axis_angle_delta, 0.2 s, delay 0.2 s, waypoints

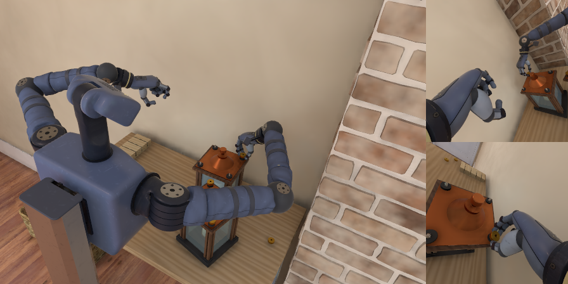R 622 -202 1072, 2 3 -100, 42 91 4, 17, tips 14 31 123, 24 64 125, 6 63 124, -10 40 64, -22 39 58. L 479 114 1282, 33 -34 -88, -62 63 -47, 18, tips 17 -24 106, 17 -70 108, 6 -44 74, -10 -40 66, -21 -39 60. Base. Camera -450 -606 1994, 71 36 -61, 51 -86 7

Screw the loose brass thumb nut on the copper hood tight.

right position: -0.1 0.4 0.1; rotation: 0.02 -0.01 -1.00 37.5; gripper: 0.2; thumb: 0.5 2.9 -1.2; index: -0.2 -1.7 -0.6; middle: 0.0 -1.5 -0.6; ring: 0.0 0.0 -0.4; little: 0.1 0.0 -0.3
left position: 0.0 0.1 0.0; gripper: 1.8; thumb: 0.0 0.1 0.0; index: 0.0 -0.1 0.0; middle: 0.0 0.0 0.0; ring: 0.0 0.0 0.0; little: 0.1 0.0 -0.1
base: 0.0 0.0 0.0
